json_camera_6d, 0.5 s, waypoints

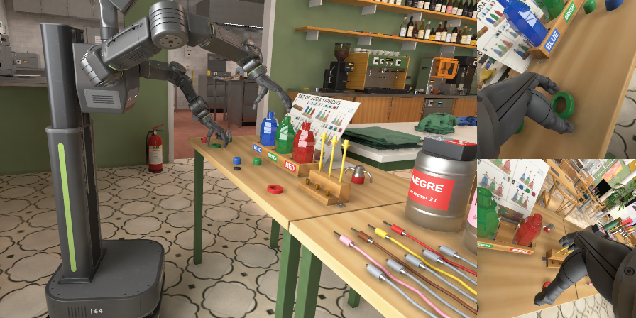R 112 -169 1080, -5 96 27, 99 8 -11, 81, tips 13 -17 100, 18 96 100, 4 97 102, -11 98 98, -23 92 83. L -105 -68 1522, -4 96 28, -99 -7 10, 67, tips 13 1 104, 20 -78 106, 5 -79 105, -9 -34 56, -18 -33 50. Base. Camera 1123, 5 -96 -28
{"right": {"position": [0.112, -0.169, 1.080], "rotation": [0.128, -0.266, 0.956, 0.990, 0.085, -0.109], "gripper": 0.081, "thumb": [0.013, -0.017, 0.100], "index": [0.018, 0.096, 0.100], "middle": [0.004, 0.097, 0.102], "ring": [-0.011, 0.098, 0.098], "little": [-0.023, 0.092, 0.083]}, "left": {"position": [-0.105, -0.068, 1.522], "rotation": [-0.117, 0.271, -0.955, -0.992, -0.072, 0.101], "gripper": 0.067, "thumb": [0.013, 0.001, 0.104], "index": [0.020, -0.078, 0.106], "middle": [0.005, -0.079, 0.105], "ring": [-0.009, -0.034, 0.056], "little": [-0.018, -0.033, 0.050]}, "base": [0.000, 0.000, 0.000]}

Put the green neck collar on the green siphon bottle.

{"right": {"position": [0.113, -0.169, 1.081], "rotation": [0.128, -0.265, 0.956, 0.990, 0.086, -0.109], "gripper": 0.081, "thumb": [0.013, -0.018, 0.099], "index": [0.018, 0.097, 0.100], "middle": [0.004, 0.097, 0.102], "ring": [-0.011, 0.098, 0.098], "little": [-0.024, 0.094, 0.081]}, "left": {"position": [-0.106, -0.069, 1.523], "rotation": [-0.116, 0.271, -0.956, -0.992, -0.080, 0.098], "gripper": 0.030, "thumb": [0.014, -0.031, 0.101], "index": [0.019, -0.059, 0.104], "middle": [0.005, -0.057, 0.102], "ring": [-0.009, -0.034, 0.053], "little": [-0.017, -0.033, 0.046]}, "base": [0.000, 0.000, 0.000]}
